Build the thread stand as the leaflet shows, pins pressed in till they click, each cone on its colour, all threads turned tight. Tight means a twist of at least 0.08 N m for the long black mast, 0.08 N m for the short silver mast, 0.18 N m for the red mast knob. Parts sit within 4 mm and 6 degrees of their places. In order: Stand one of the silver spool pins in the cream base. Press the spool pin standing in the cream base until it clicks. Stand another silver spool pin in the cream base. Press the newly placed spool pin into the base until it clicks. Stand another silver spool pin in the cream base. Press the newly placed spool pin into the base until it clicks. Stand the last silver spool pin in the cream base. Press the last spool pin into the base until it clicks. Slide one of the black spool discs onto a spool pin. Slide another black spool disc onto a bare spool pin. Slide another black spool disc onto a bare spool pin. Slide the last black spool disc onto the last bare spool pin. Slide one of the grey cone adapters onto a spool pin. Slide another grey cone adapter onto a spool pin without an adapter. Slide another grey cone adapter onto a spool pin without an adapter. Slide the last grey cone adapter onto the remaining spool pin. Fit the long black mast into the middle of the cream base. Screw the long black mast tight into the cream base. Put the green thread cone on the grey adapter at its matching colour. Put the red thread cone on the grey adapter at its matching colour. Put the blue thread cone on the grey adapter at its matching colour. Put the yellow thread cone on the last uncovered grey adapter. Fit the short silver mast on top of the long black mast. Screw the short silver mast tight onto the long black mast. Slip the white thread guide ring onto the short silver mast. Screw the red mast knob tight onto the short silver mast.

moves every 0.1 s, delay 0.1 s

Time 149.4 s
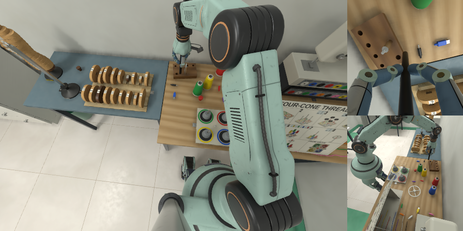C569 R515643380500600500419500441009t500488646i511507646m489506646e534549305

R528483453499503500500
R530484451499504500500
R530486450499504500500
R530488450499504500500
R530491451499504499500
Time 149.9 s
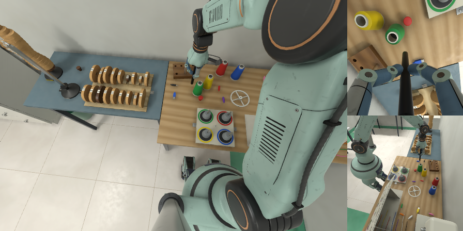C569 R529635353500600501415500447009t500488646i511507646m489506646e544524285

R530493451499504499500i485490491
R529494451499504500500
R530495450499503500500
R530496451499503499500
R529499452499504499500
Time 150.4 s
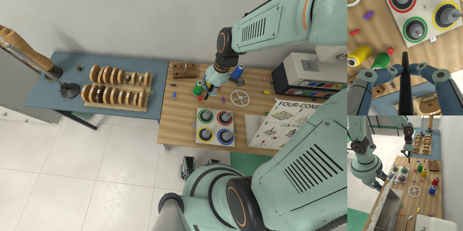C569 R547631324500600501412500453009t500488646i511507646m489506646e552509260

R526513456499504500500
R522530463499504500500
R520540469499503499500
R517540474500503499500
R512532480
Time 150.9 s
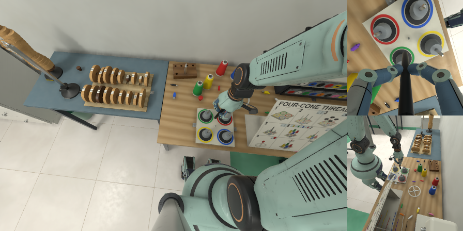C569 R558646304500600500409500459009t500488646i511507646m489506646e555509260

R508522486500502500500
R504511493
R501503498
hold
hold
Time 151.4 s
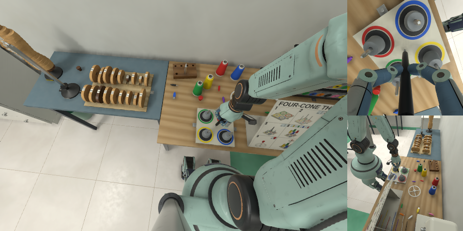C569 R560652300500600500408500461009t500488646i511507646m489506646e556511264

R500501500
R501503500
R501505500
R501506500
R500506501
R500505501
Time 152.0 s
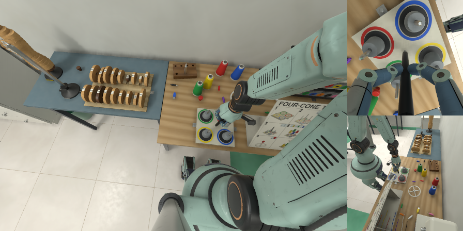C569 R561654300500600500408500461009t500488646i511507646m489506646e557512266

R500505500
R500505500
R500506500m517492490
R500506500
R500505500
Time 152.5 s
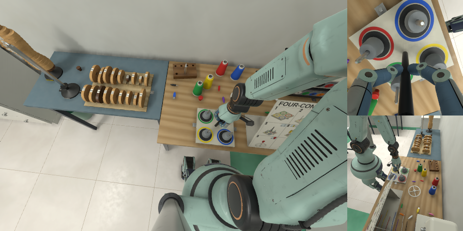C569 R561658300500600500408500461009t500488646i511507646m489506646e557514270

R500504500
R500503500
R500499500
hold
hold
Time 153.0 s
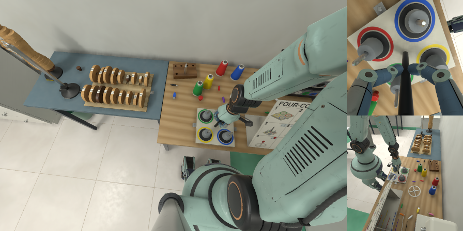C569 R561659300500600500408500461009t500488646i512507646m489507646e557514271

hold
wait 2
R501500499500523500500
R501500499499546500500
R501500499499556500500
R501500499500557499500
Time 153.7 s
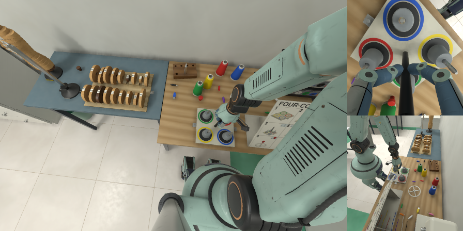C569 R561659300500600500400500503009t500488646i512506646m490507646e557514271

R501500499500556499500t500511494i484490490m515490490
R500500499500556500500
R500500499500556500500
R501500499500557500500
R500500499500556500500
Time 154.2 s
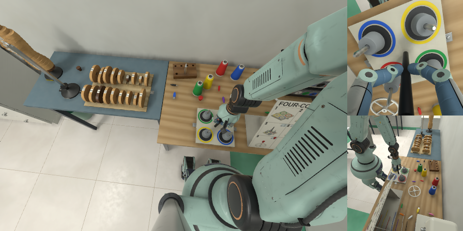C569 R561659300500600500453500588009t500488646i512506646m490507646e557514271

R500500499500557500500
R500500499500557500500i483492490m515489490
R500500499500557500500
R500500499500557500500
R500500500500556499500
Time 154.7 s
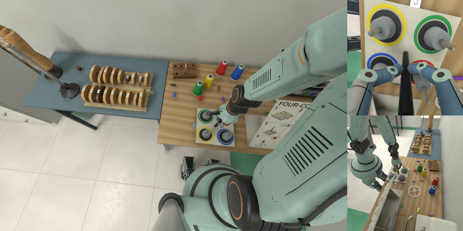C569 R561659300500600500562500579009t500488646i512506646m490507646e557514271

R500500500500556499500
R500500500500556500500
R500500500500556500500
R500500500500556500500
R500500500500556500500
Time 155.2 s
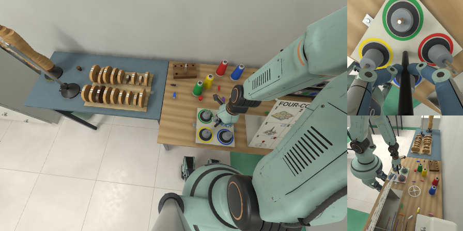C569 R560659300500600500599500485009t500487646i512506646m490507646e557515271

R500500500500556500500
R500500500500557499500
R500500500500557499500
R500500500500556500500i483493490m514489490
R500500500500552500500
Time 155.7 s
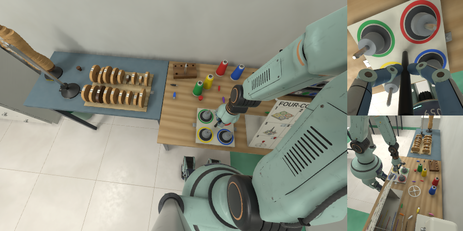C569 R560659300500600500537500407009t500487646i512506646m490506646e557515272

R501500500500533500500
R500500500500513500500
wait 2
Rt500509496i488494493m512493493
Rt500503499i496498498m504498498
Rt500499500i501500500m499500500
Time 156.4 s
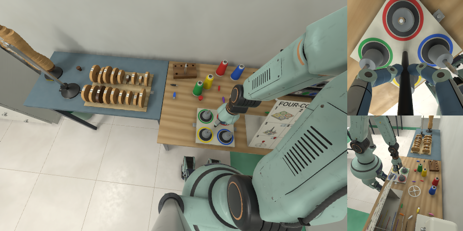C569 R560659300500600500508500400011t500487647i512507646m488506646e557515272

Rt500497500i503502500m497501500
Rt500497500m497501500
hold
Rm498501500
Rt500499500i501500500m499501500
R500500500500496500500t500499500m499501500
R501500500500475500500
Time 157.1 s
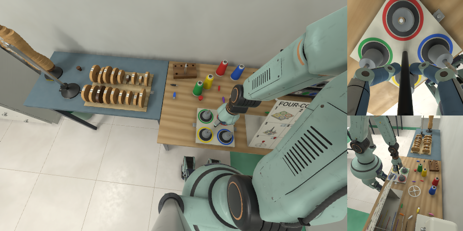C569 R560659300500600500510500400018t500483647i515509646m485508646e557515272

R501500500500452500500t500499500m500501500
R500500500500441500500m500501500
R500500500500441500500
R500500500500441500500
R501500500500439501500
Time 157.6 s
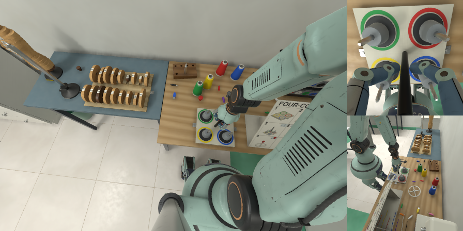C569 R561659300501600500584499446019t500482647i515509646m485509646e557515272

R500500500500439501500
R500500500500440500500
R500500500500439500500
R500500500500439500500
R500500500500440500500
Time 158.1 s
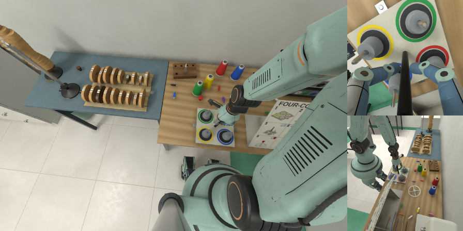C569 R561659300500600500578500562019t500482647i515509646m485509646e557515272

R500500500500440500500
R500500500499440500500
R500500500499441500500
R500500500500439501500
R500500500500440501500
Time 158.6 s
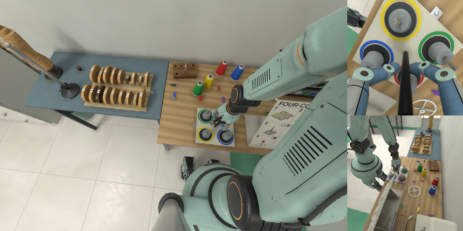C569 R561659300500600500489500599019t500482647i515509646m485509646e557515272

R500500500500440500500
R500500500500439500500
R500500500500439500500
R500500500500440500500
R500500500500439500500
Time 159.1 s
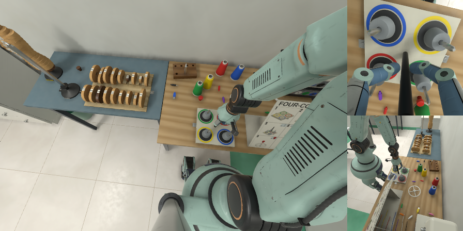C569 R561659300500600500406500533019t500482647i515509646m485509646e557515272

R500500500500440500500
R500500500500439500500
R500500500500440500500
R500500500500441500500
R500500500500443500500t500505500i497498500m504498500
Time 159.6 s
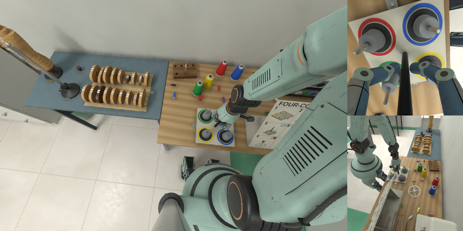C569 R561659300500600500429500429019t500482647i515509646m485509646e557515272

R500500500500465500500
R500500500500488500500t500505500i497498500m504498500
Rt500501500i496498500m504497500
Rm500500499
Rt500504498i497498498m504497497
Rt500511495i490495494m512494493
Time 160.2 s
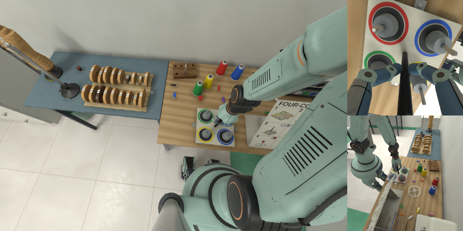C569 R561659300501600500465500406013t500485647i512507647m487507647e557515272

Rt500513494i488493492m515492492
hold
Rt500511495
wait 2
R500500499500524500500
R500500499500549500500
R500500500500559500500t500511494i487493493m514491492
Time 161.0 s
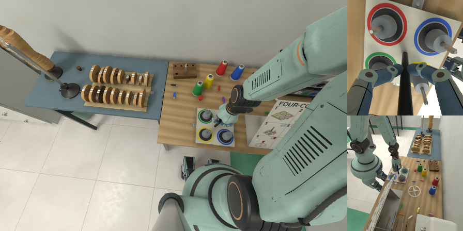C569 R561659300500600500452500412010t500488647i511506646m489507646e557515272

R500500500500560500500t500513493i485492491m515490490
R500500500500560500500t500514492i484491490m517489489
R500500500500560500500t500515492i483491489m518488488
R500500500500561500500
R500500500500561500500
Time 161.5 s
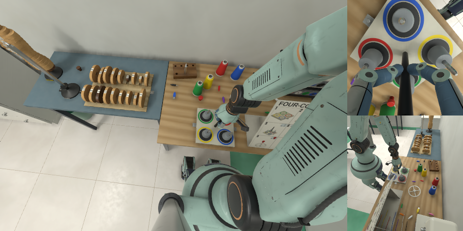C569 R561659300500600500401500515009t500488646i511506646m489507646e557515272

R500500500500559500500
R501500500500559500500
R501500500500560500500
R500500500500560500500
R500500500500561500500
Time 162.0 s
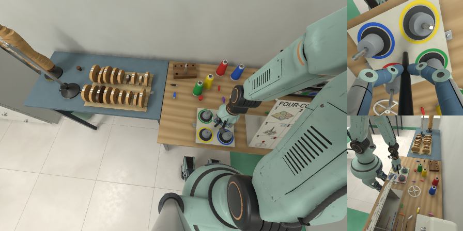C569 R561659300500600500459500591009t500488646i511506646m489507646e557515272

R501500500500560500500
R501500500500559500500
R501500500500560500500i481491488m516487489
R501500500500561500500
R501500500500560500500
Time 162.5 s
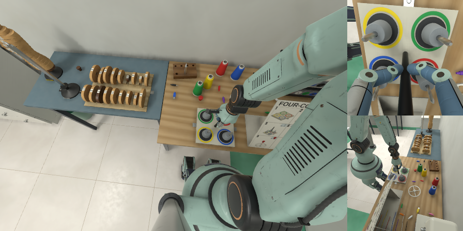C569 R561660300500600500572500569009t500488646i511506646m489507646e557515272

R501500500500561500500
R501500499500560500500
R501500499500559499500
R501500499500560499500
R501500499500560500500i482492489
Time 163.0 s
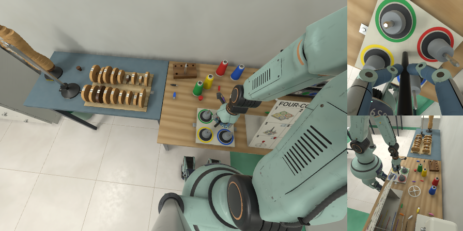C569 R561660300500600500597500476009t500488646i511505646m489506646e557515272

R501500499500561500500
R501500499500561500500
R500500499500556500500
R500500499499535500500
R500500499499514500500
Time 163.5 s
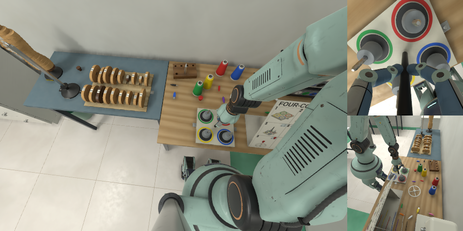C569 R561660300500600500523500403009t500488646i511506646m489506646e557515272

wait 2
Rt500511494i486494492m513491492
Rt500504498i495498498m505497498
Rt500499500i501501500m499500500
Rt500497500i503502500m497502500
R500500500t500497500i503502500m497502500
hold
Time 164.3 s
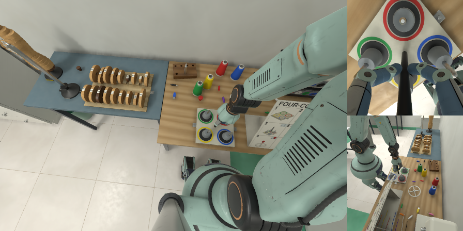C569 R561660300500600499511499401014t500484647i513507646m487507646e557515272

Ri501500500
Rt500499500i500501500
R500500500500496500500i501501500
R500500500500475500500
R500500500500452500500i501501501
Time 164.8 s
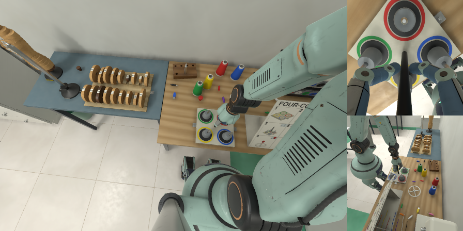C569 R561660300500600499518499402018t500483647i515508646m485508647e557515272

R500500500500442500500
R500500500500440500500
R500500500500439501500
R500500500500440501500
R500500500500440501500
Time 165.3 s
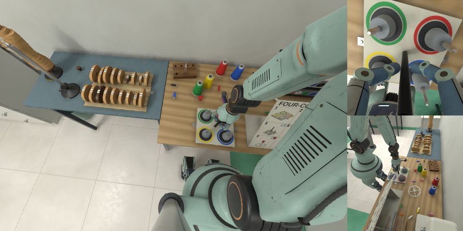C569 R561660300500600499598500481019t500482647i515509647m485509647e557515272

R500500500500440500500
R500500500500439500500
R500500500500440501500
R500500500500440501500
R500500500500440500500
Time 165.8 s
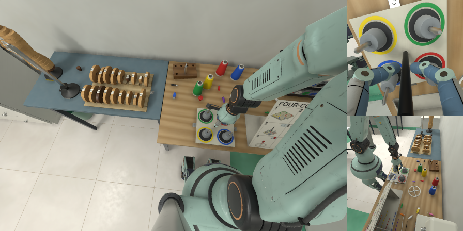C569 R561660300500600500568500573019t500482647i515509647m485509647e557515272

R500500500500440500500
R500500500500439500500
R500500500500439500500
R500500500500439500500
R500500500499439500500
